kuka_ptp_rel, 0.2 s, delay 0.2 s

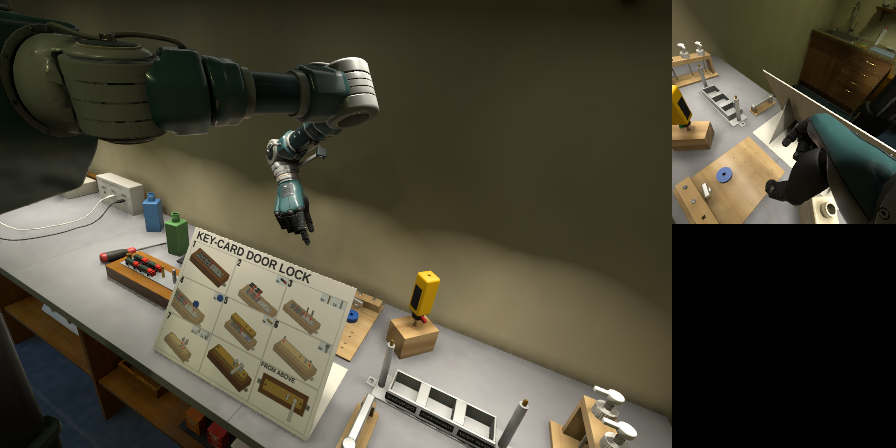R joints 97 48 -128 95 -80 101 47, 411 -340 258, 4 -43 -90, -100 -9 0, 35, tips 15 12 124, 15 81 126, 6 44 75, -10 40 66, -22 39 59. Torso joints 904. Base. Camera -308 -490 637, 90 10 -42, 17 -98 11

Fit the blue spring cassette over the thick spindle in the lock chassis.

PTP_REL {A1 -6.53, A2 -0.08, A3 1.98, A4 -6.31, A5 -3.50, A6 -2.82, A7 -3.72}
GRIP(34.7)
SET_torso({t1 -1.5})
